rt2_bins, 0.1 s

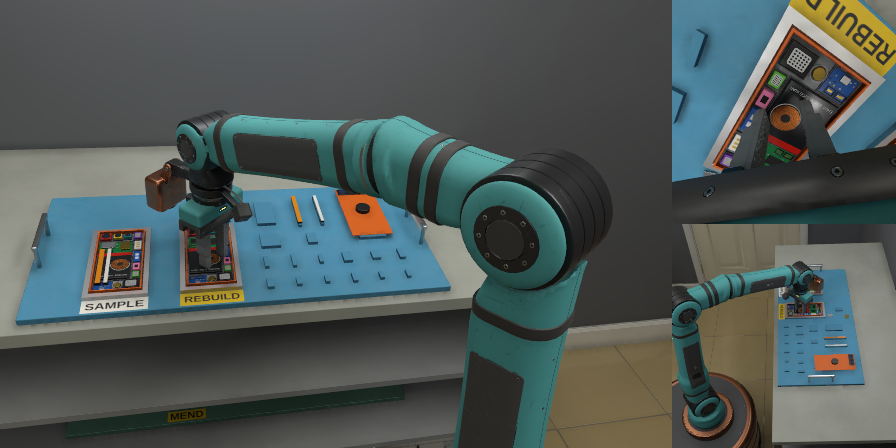R 522 365 32, 0 0 -100, -76 65 0, 32. Camera -384 334 710, 82 -17 -55, -15 -99 8

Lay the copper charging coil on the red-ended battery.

0 128 128 128 128 128 128 181
